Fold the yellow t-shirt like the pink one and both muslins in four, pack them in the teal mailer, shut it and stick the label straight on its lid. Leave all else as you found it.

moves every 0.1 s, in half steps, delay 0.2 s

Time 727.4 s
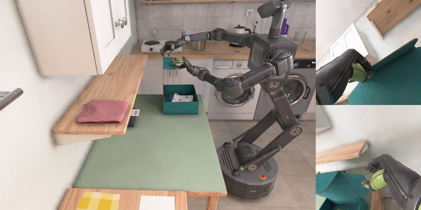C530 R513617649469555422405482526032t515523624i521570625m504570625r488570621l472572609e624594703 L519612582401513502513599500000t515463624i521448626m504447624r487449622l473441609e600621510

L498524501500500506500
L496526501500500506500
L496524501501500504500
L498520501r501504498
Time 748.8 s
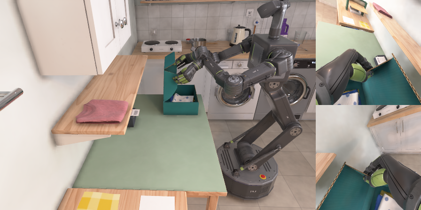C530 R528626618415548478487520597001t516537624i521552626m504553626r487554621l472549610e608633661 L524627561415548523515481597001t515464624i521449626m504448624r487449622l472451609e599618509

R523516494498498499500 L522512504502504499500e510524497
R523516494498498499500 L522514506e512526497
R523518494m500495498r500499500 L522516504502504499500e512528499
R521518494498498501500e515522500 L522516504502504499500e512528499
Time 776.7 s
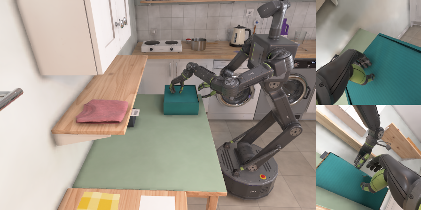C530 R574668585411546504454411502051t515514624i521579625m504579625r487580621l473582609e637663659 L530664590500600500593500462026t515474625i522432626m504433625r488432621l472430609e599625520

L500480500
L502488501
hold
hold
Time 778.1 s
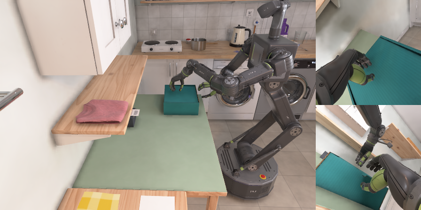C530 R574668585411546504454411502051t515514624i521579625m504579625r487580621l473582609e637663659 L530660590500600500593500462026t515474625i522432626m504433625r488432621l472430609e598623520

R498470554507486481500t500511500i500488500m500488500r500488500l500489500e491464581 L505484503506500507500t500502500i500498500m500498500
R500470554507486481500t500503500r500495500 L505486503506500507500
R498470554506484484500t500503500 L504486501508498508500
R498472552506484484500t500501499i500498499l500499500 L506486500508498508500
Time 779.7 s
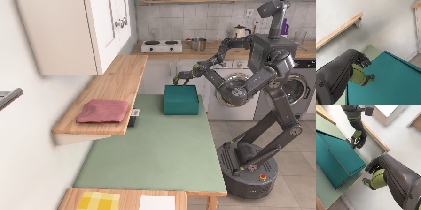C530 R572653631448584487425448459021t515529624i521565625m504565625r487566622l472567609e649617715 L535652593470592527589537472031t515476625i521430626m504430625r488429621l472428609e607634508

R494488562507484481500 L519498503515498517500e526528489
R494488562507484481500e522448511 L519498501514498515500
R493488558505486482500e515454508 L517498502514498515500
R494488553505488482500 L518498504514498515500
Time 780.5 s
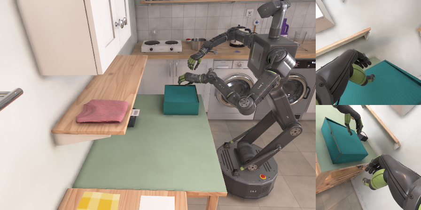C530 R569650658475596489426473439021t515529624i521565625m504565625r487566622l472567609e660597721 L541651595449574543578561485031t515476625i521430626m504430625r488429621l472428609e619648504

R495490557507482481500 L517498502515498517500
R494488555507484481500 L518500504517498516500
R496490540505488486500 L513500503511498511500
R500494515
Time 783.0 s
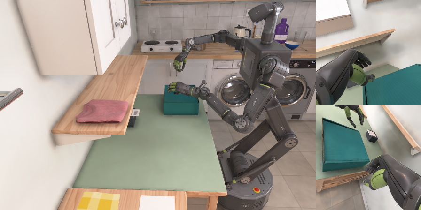C530 R540648642494600493433491426021t515529624i521565625m504565625r487566622l472567609e631595690 L518651563438558552567574498031t515476625i521430626m504430625r488429621l472428609e609660478

B529540501
B524533500
B518524500
B511514500
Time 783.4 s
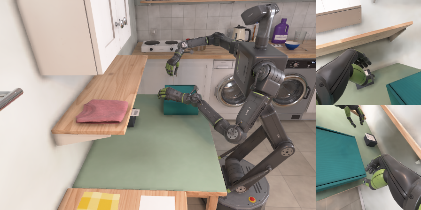C530 R524648622494600493433491426021t515529624i521565625m504565625r487566622l472567609e615595670 L503651544438558553567574498031t515476625i521430626m504430625r488429621l472428609e593660458

B504506500
hold
hold
R502498499
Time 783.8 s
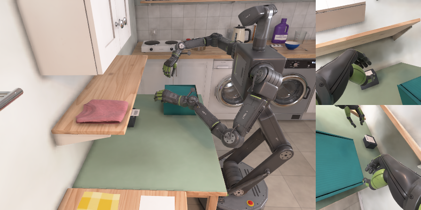C530 R520648618494600493433491426021t515529624i521565625m504565625r487566622l472567609e610595663 L499651539438558552567574498031t515476625i521430626m504430625r488429621l472428609e587660451

hold
hold
hold
hold
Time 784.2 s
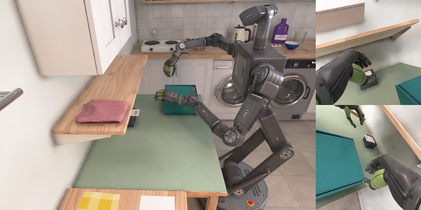C530 R521648618494600493433491426021t515529624i521565625m504565625r487566622l472567609e610595663 L499650540438558552567574497031t515476625i521430626m504430625r488429621l472428609e587660451

hold
hold
L501498498e479480485
Le463462469
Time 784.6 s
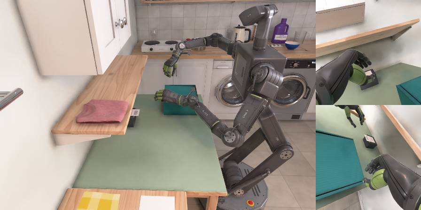C530 R521648618494600493433491426021t515529624i521565625m504565625r487566622l472567609e610595663 L499650539438558552567574497031t515476625i521430626m504430625r488429621l472428609e587660451

Le456454466
Le457452470
Le458448474
Le457446479
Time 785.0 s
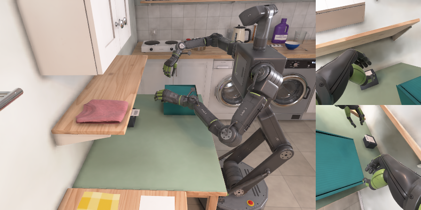C530 R521648618494600493433491426021t515529624i521565625m504565625r487566622l472567609e610595663 L499651539438558552567574498031t515476625i521430626m504430625r488429621l472428609e581654446

L501498496e458444482
Le459442486
Le460442490
R501498498
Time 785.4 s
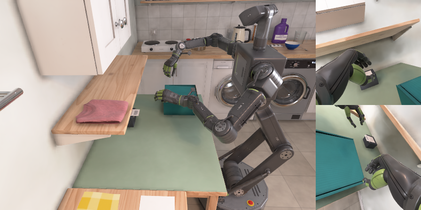C530 R521648618494600493433491426021t515529624i521565625m504565625r487566622l472567609e610595663 L499650539438558552567574498031t515476625i521430626m504430625r488429621l472428609e572643441

Le490486501
hold
hold
L499500496
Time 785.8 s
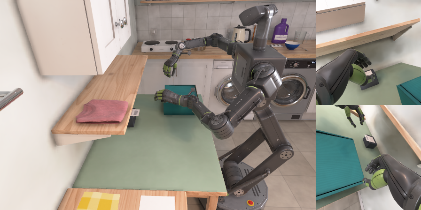C530 R521648618494600493433491426021t515529624i521565625m504565625r487566622l472567609e610595663 L499650539438558552567574498031t515476625i521430626m504430625r488429621l472428609e567635440

L488510495499500502500t500504500i500496500m500496500r500496500l500496500
L475522492500498506500
L469526492500498506500
L466528490500498506500
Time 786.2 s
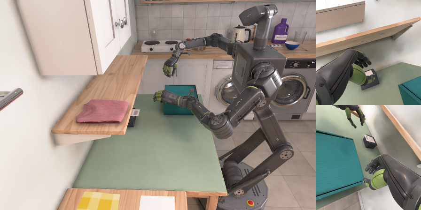C530 R521648618494600493433491426021t515529624i521565625m504565625r487566622l472567609e610595663 L497652539437558552566575497035t515478625i521428626m504428625r487427621l472425609e567635440

L467526492500498506500
L469528492500498506500e496508518
L469526492500498506500
L466524490498498507500
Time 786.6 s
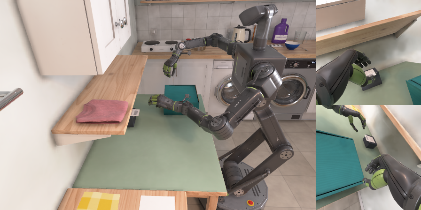C530 R521648618494600493433491426021t515529624i521565625m504565625r487566622l472567609e610595663 L489658537433555551563578498039t515480625i521426626m504426625r487425621l472424609e568639443

L466526490498500507500
L467526494500500506500
L470528496502500506500
L468528496502500506500
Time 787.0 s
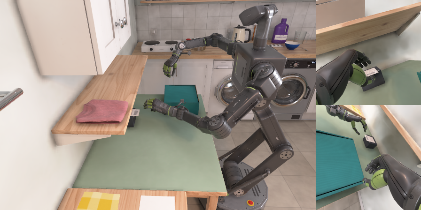C530 R521648618494600493433491426021t515529624i521565625m504565625r487566622l472567609e610595663 L481665536431552550559581497039t515480625i521426626m504426625r487425621l472424609e567640447

L468528496500500506500
L470524496
L482514496501500502500
L495502497501500502500
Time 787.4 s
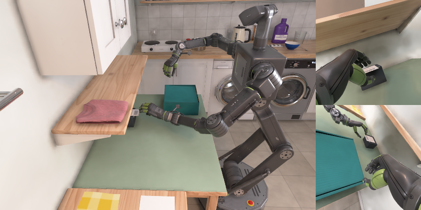C530 R521648618494600493433491426021t515529624i521565625m504565625r487566622l472567609e610595663 L474671536429549550555583497039t515480625i521426626m504426625r487425621l472424609e566643454

hold
hold
L493498498500498500500
L485498500
L482496501
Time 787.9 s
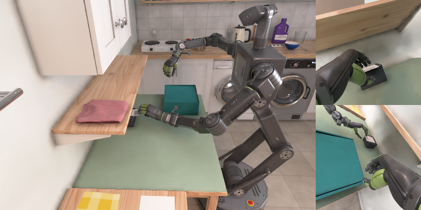C530 R521648618494600493433491426021t515529624i521565625m504565625r487566622l472567609e610595663 L472672535428548550555584498039t515480625i521426626m504426625r487425621l472424609e566643456

L482496501
L483496498
L483496498
L483496498
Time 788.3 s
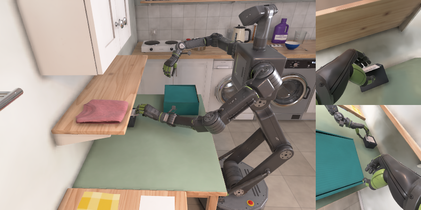C530 R521648618494600493433491426021t515529624i521565625m504565625r487566622l472567609e610595663 L468672536428548549555584498039t515480625i521426626m504426625r487425621l472424609e564643459

L483496498
L483496498
L485494500
L491494498
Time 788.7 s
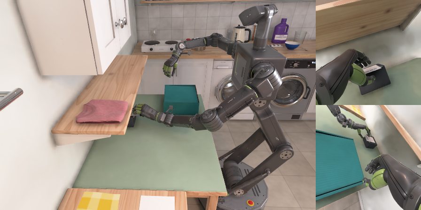C530 R521648618494600493433491426021t515529624i521565625m504565625r487566622l472567609e610595663 L464672536428548549555584498039t515480625i521426626m504426625r487425621l472424609e562641463

hold
hold
hold
Lt500493500i500506500m500505500r500505500l500505500
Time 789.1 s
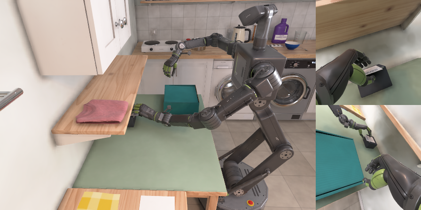C530 R521648618494600493433491426021t515529624i521565625m504565625r487566622l472567609e610595663 L461672536428548550555584498039t515480625i521426626m504426625r487425621l472424609e561640465

hold
Lt500494500i500506500m500505500r500505500l501505500
Lt500495500i500506500m500505500r500505500l501505500
Lt500495500i500506500m500505500r500504500l500505500
Lt500495500i500507500m500505500r500504500l500505500
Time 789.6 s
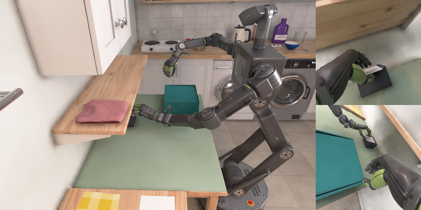C530 R521648618494600493433491426021t515529624i521565625m504565625r487566622l472567609e610595663 L461672536428548549555584498026t515473625i521433626m504432625r487431621l472429609e561640465

Lt500496500i500507500m500505500r500504500l500505500
Lt500495500i500507500m500505500r500504500l500505500
Lt500495500i500507500m500505500r500505500l500505500
Lt500495500i500507500m500505500r500505500l500506500
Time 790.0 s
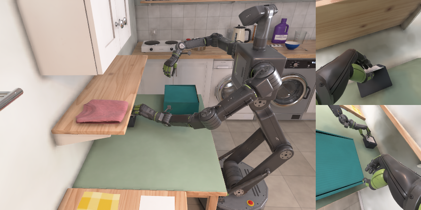C530 R521648618494600493433491426021t515529624i521565625m504565625r487566622l472567609e610595663 L461672536428548549555584498012t515467625i521441626m504438625r488436621l472436609e561640465

Lt500495500m500505500r500505500l500506500
Lt500495500m500505500r500505500l500506500
Lt500495500m500505500r500505500l500505500
Lt500495498i499505498m500501499r500510500l500507500
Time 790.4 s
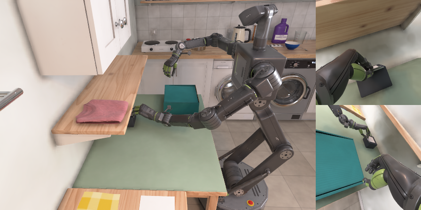C530 R521648618494600493433491426021t515529624i521565625m504565625r487566622l472567609e610595663 L461672536428548549555584498001t515462625i521448626m504445626r487443621l472444609e561640465

Lt501491496i499507497m500501498r500503500
Lt501487495i499508497m500502498r501503499
Lt502486495r501504498
Lr501503499
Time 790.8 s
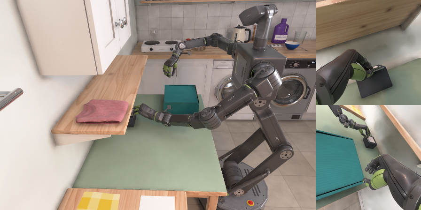C530 R521648618494600493433491426021t515529624i521565625m504565625r487566622l472567609e610595663 L461671536428548549554584498000t515461625i521449625m504446625r487446623l472451610e561640465

hold
Lt501488496
Lr500504498
hold
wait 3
